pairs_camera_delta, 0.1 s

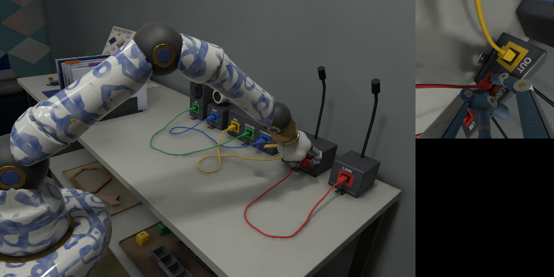R 285 70 946, 49 48 73, 58 -80 13, 32, tips 0 29 103, 19 10 147, -19 10 147. Base. Camera 513, 4 -90 -44

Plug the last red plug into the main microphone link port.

position x=-4 y=-6 z=-7 grip=-1 thumb thumb_x=+0 thumb_y=+0 thumb_z=-1 index index_x=+0 index_y=+0 index_z=+0 middle middle_x=+0 middle_y=-1 middle_z=+0 | base forward=+0 left=+0 turn_left=+0.0
